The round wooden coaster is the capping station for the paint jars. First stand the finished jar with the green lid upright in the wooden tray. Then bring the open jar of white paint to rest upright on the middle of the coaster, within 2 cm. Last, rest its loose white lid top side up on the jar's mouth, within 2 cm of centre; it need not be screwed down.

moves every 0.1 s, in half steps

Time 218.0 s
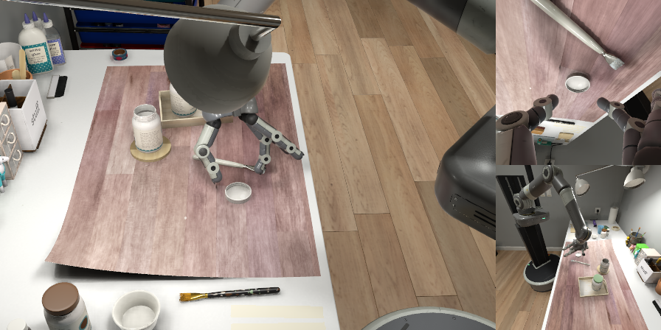C541 R496699475514589456595500530070t500452676i530624657m500545678r470625657e536567456

hold
R500510500
R500522500
R500534500
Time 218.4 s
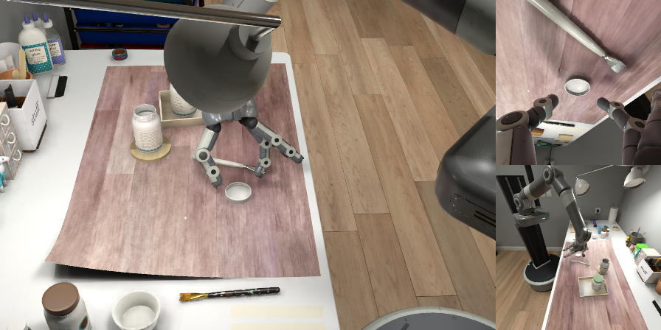C541 R496702475514589456595500531070t500452676i530624657m500545678r470625657e535569457

R500538500
R500534500
R499526502
R500520500
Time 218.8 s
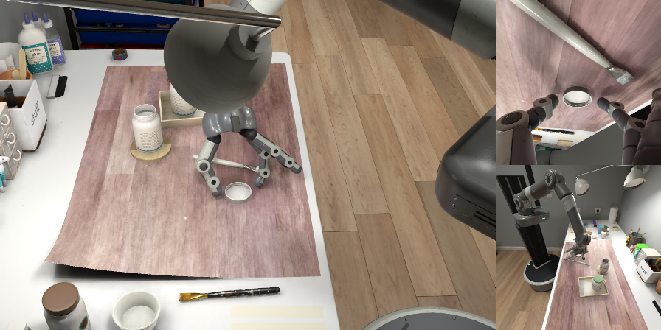C541 R496709475514589456595500531070t500452676i530624657m500545678r470625657e533574458

R500514500
R500508500
Rm500501501
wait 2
R502504501t500508500m500492500
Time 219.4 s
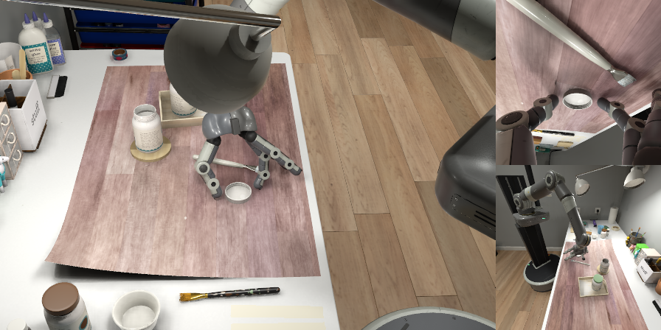C541 R496710475514589456595500530070t500452676i530624657m500545678r470625657e533575458

R502502501t500512500m500488500
Rt500512500
R501502498t500503500i500499501m500497500r500499501
Rt500506499i500493506m500494499r500494505
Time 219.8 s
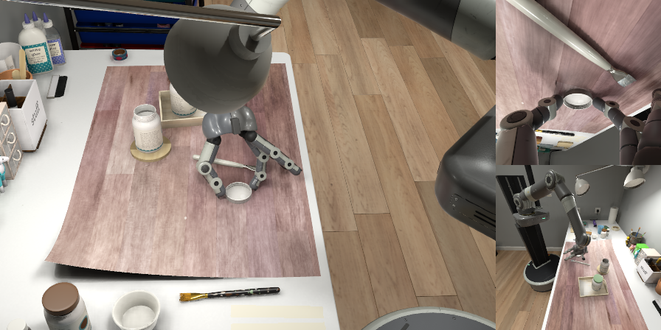C541 R495710475513589456595501531053t500460676i530624657m500536678r470624657e533575458

Rt500505499m500494499r500493506
Rt500506499i500492506m500493499r500493506
Ri500492506m500493499r500492506
R503500499i500492506r500492506
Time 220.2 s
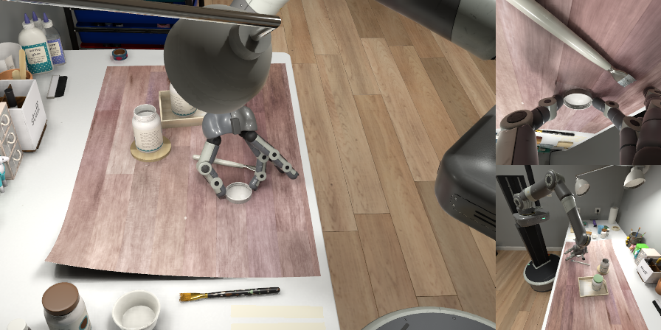C541 R496710475513589456595501530051t500461676i530614665m500535678r470615665e533575458

R502494501504498500500i500492505r500492506
R500484500510496502500i500492505r500492505
R500472500518494503500i500492505m500493499
R501462503524492504500i500492505
